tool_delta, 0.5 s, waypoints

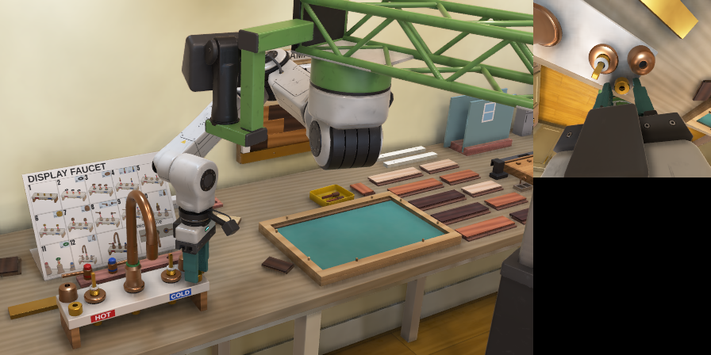R -125 782 1235, 0 100 0, 35 0 94, 38. Base. Camera 1670, 1 41 91, 100 -3 0

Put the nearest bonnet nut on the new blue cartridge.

R501500506500500500462
